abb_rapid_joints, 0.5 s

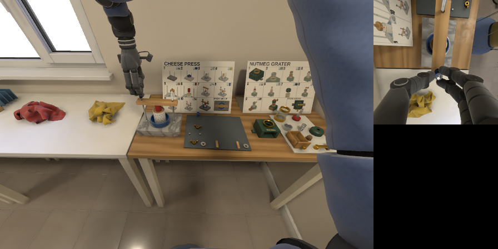R joints 130 3 -114 91 -68 40 6, 728 146 1039, -1 0 -100, -99 16 1, 4, tips 0 -12 176, 15 16 178, -15 12 178. Torso joints 527. Base. Head -6 42. Camera 139 -11 1349, 73 -8 -68, -11 -99 0
MoveAbsJ [129.7,3.4,-114.4,91.0,-67.9,39.7,6.0], vmax, fine, tool0;
g_MoveTo 3.8;
Set_thumb [0.0,-12.1,176.5];
Set_index [15.2,16.1,177.8];
Set_middle [-15.2,12.2,177.7];
Set_torso [527.4];
Set_base [0.0,0.0,0.0];
Set_head [-6.0,42.3];

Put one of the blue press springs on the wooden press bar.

MoveAbsJ [128.8,3.5,-114.4,91.5,-67.5,38.7,6.5], vmax, fine, tool0;
g_MoveTo 0.0;
Set_thumb [0.0,-8.9,175.0];
Set_index [15.2,11.7,176.2];
Set_middle [-15.2,11.7,176.5];
